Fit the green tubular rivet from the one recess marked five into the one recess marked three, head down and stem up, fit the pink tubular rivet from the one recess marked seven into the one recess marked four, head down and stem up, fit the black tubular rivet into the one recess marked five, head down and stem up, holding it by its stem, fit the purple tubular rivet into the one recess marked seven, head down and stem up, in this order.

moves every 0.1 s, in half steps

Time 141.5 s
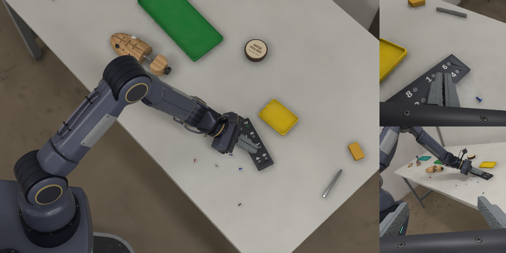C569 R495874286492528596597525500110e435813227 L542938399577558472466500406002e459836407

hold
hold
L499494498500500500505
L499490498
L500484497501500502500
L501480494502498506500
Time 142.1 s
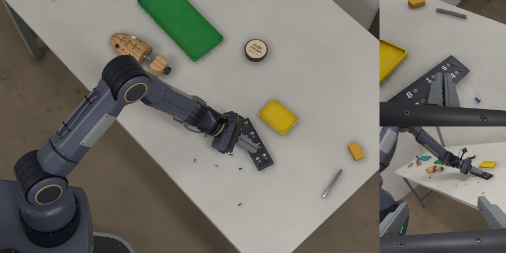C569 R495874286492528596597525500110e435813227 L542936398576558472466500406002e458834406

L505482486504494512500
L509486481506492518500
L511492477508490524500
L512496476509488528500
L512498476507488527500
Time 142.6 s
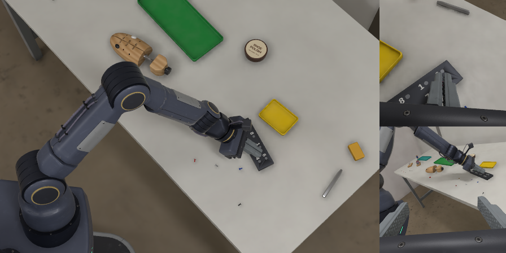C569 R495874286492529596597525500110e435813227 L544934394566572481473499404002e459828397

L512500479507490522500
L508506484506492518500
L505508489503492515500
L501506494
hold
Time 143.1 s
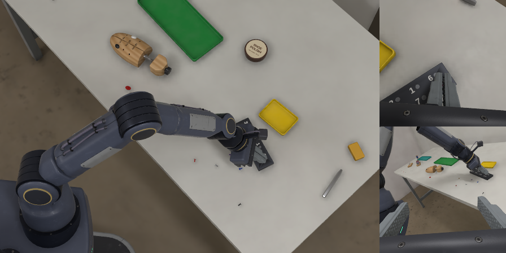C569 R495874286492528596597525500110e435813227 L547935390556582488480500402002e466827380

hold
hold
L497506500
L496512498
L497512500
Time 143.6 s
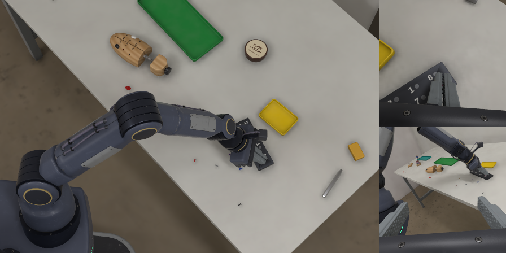C569 R495874286492528596597525500110e435813227 L547937390556582488480500402002e467827381

L499506498
L500502500
hold
L497500500
hold
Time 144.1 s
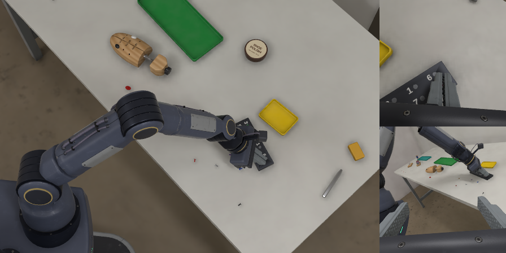C569 R495874286492528596597525500110e435813227 L547938390556582488480500402002e467828381

hold
hold
L500498500500500500512
hold
L497498500
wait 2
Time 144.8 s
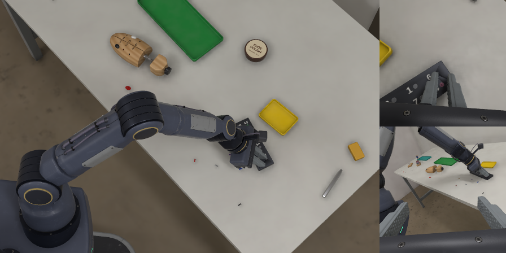C569 R495874286492528596597525500110e435813227 L547938390556582488480500402014e467828381

hold
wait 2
L499494498
L499490498
L498486497501504502500
L495486496501510502514
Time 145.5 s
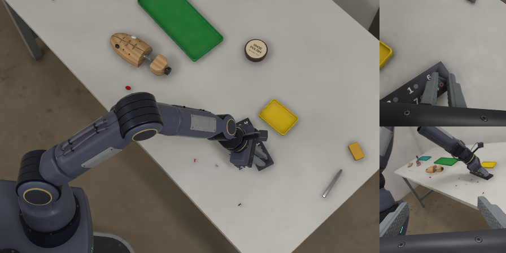C569 R495874286492528596597525500110e435813227 L547936390555583488478500402014e467827380

L495486489501518504500
L492488489502524506500
L493490483503530508500
L490492483504534509500
L489494478504536509500
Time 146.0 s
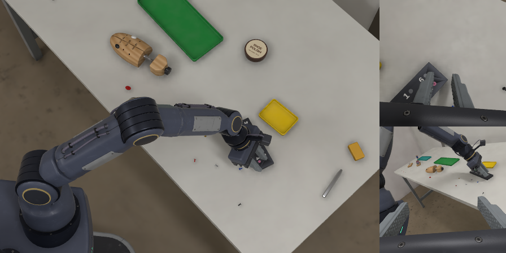C569 R495874286492528596597525500110e435813227 L545934386545586477454500411028e468827377

L487496479504536509500
L487496479507536510500
L489496481507536510500
L489496478506538508500
L489498481508536507500
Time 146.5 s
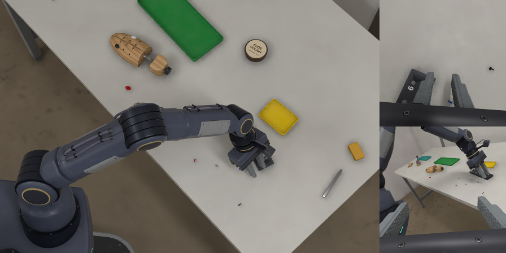C569 R495874286492528596597525500110e435813227 L542933381528591470427500432028e470829375

L487500479508536507500
L489500481508536507500
L487498479509536506500
L486498481509536506500
L486500481510536503500
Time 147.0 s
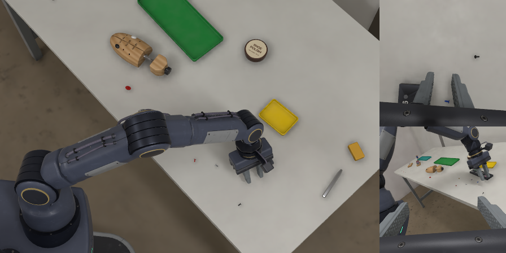C569 R495874286492528596597525500110e435813227 L539933375513595470409500459028e472831371

L487502482510536503500
L489500481510536503500
L489500481510536503500
L487500482510536503500
L484500482511536502500
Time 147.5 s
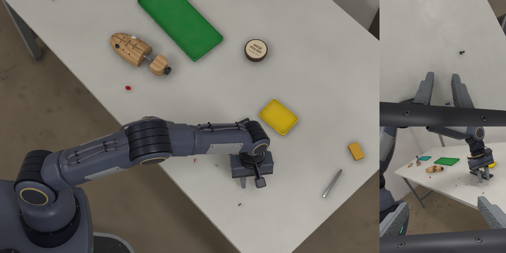C569 R495874286492528596597525500110e435813227 L536934371502597477400500492028e473832367

L487502482512536499500
L487502482512536499500
L487502482510536500500
L485502483510536500500
L487502485510536497500
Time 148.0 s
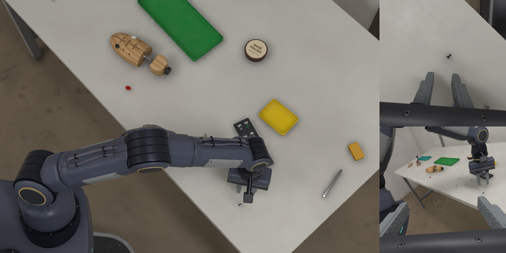C569 R495874286492528596597525500110e435813227 L533935366496599487403500525028e473831362

L487502485509536496500
L485504483509536496500
L487504485509534496500
L488504484511536495500
L489504485511536495500
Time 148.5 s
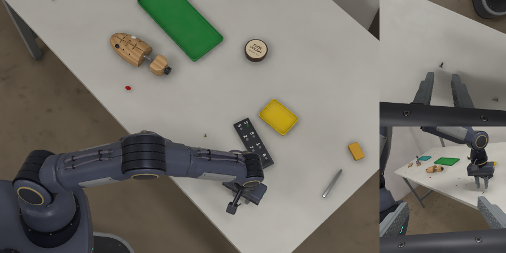C569 R495874286492528596597525500110e435813227 L530936362498600497417500556028e471828357

L487506485508536494500
L487506485507536492500
L488506487507534492500
L489506488505530494500
L491508492505522496500
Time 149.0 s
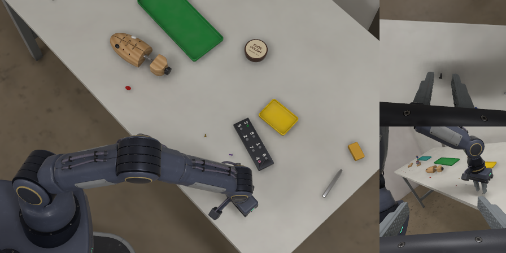C569 R495874286492528596597525500110e435813227 L527938358504600503438500578028e468825355

L495508494503516498500
L496506495
L497502500500502497500
hold
L498498501500500500500
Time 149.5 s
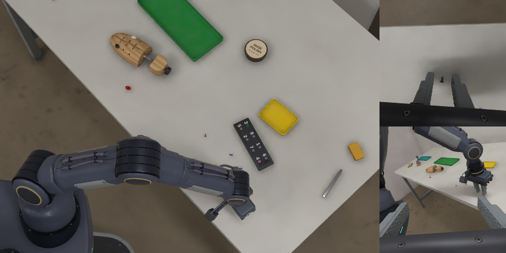C569 R495874286492528596597525500110e435813227 L527940358506600504442500581028e468825354

L498498501
hold
L497500500500500500496
L498506501500502500500
L498512501500504500500
L500514500500504500500
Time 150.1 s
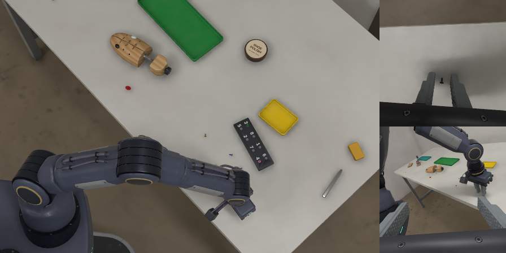C569 R495874286492528596597525500110e435813227 L527941358505600504443500582024e469826354

L499510498500502500496
L498506501
L498502501499500498496
L498502501
hold
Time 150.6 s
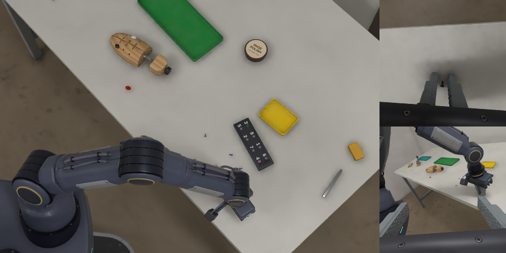C569 R495874286492528596597525500110e435813227 L527943358506600503444500583016e470827354

hold
L498500501500500500496
hold
L500500500500500500497
hold
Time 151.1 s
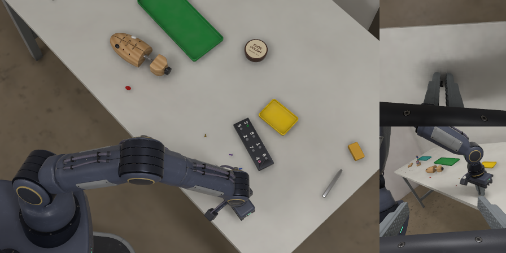C569 R495874286492528596597525500110e435813227 L527943358506600503444500583008e470827354

L499500498502500499497
hold
L498500501500500500497
L498500501
hold
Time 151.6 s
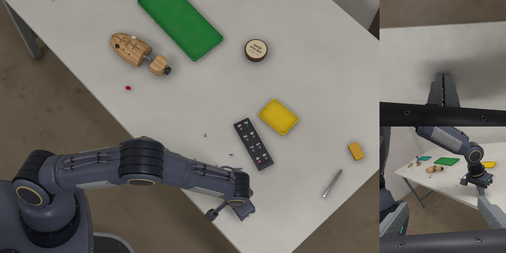C569 R495874286492528596597525500110e435813227 L527943358505600504444500583002e470827354

L498500501500500500505
hold
hold
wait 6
L498496501
L498492501
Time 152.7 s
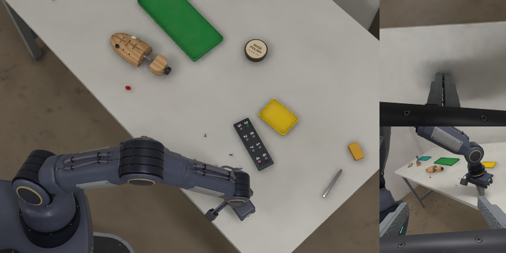C569 R495874286492528596597525500110e435813227 L527943358505600504444500583002e470827354

L500484503498496501500
L499480506497492502500
L499482513495484506500
L500482517493478508500
L502484523490472510500
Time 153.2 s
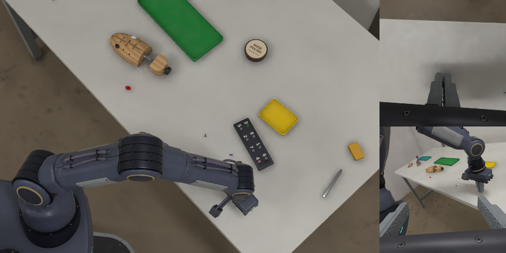C569 R495874286492528596597525500110e435813227 L527939360501600501435500576002e469826357

L502484526487468512500
L501486529485464513500
L503486528487464512500
L503488528485466511505
L501490529484466509500
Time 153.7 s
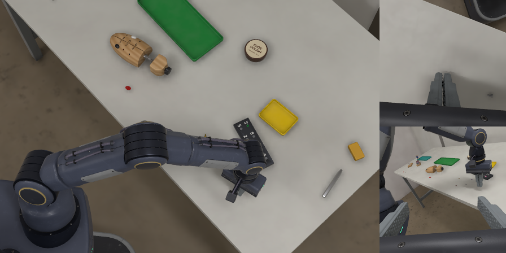C569 R495874286492528596597525500110e435813227 L529935367492599487415500553002e471830365

L501492529483466507500
L504492529483466507500
L504492529482466506500
L501492529481466504500
L501492529482466503500e499510533
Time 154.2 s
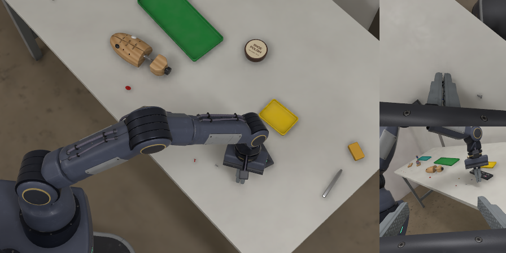C569 R495874286492528596597525500110e435813227 L530933375493595469403500523002e472833375

L502492530482466503500e498510531
L504492529481464501500
L504494529482466499500
L501494529482466499500
L501494532482466499500
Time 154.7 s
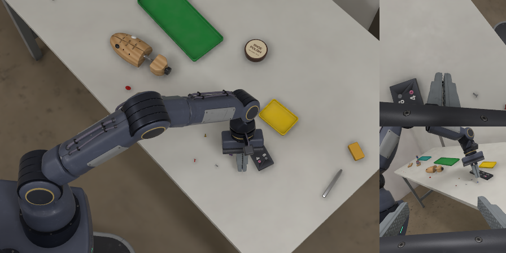C569 R495874286492528596597525500110e435813227 L531932383504588453400500491002e470834385

L502494530482466496500
L502496530482464496500
L500496530484466495500
L500496530482466493500
L501494532483466490500
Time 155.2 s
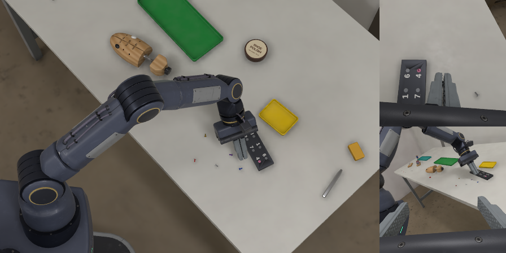C569 R495874286492528596597525500110e435813227 L532931391525579443408500460002e466834395

L501496532484466492500
L501496532483464490500
L502498530485464489500
L501498529486466488500
L500496530488466487500
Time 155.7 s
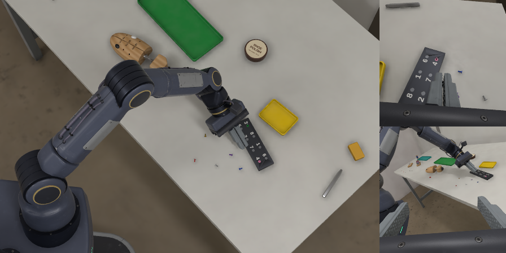C569 R495874286492528596597525500110e435813227 L533931399549567444425500433002e460833403

L499498533488466487500
L501500532488466487500
L500500530489466485500
L500498530491464484500e481506524
L500500530493466483500e484508522
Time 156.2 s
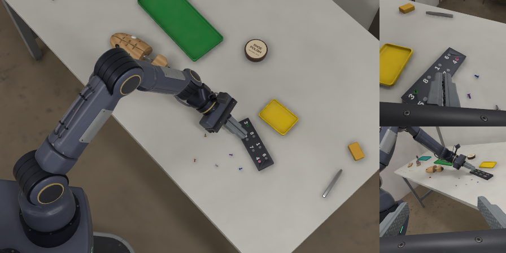C569 R495874286492529596597525500110e435813227 L533931408573554458450500413002e453834411

L498504531493466483500e486514525
L497506527493468483500e489516523
L499506523494470485500
L500508517496478488500
L498510514498484491500
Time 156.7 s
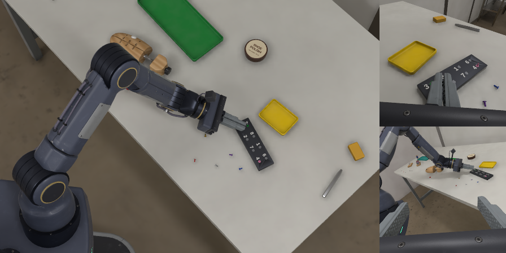C569 R495874286492528596597525500110e435813227 L534933415588541477475500403002e451838416

L498508507
hold
hold
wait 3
L498496497
hold
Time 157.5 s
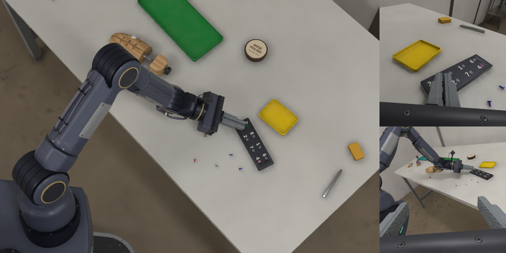C569 R495874286492529596597525500110e435813227 L533934416590539480478500402002e451839417

hold
L499498498
hold
L499500498
L499506498
L499510498
L500510500
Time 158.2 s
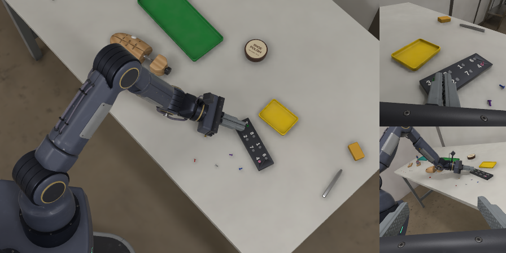C569 R495874286492529596597525500110e435813227 L534936416590539480478500402002e452840417

L498506501
L497502500
L499500498
hold
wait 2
L499498498500500500512
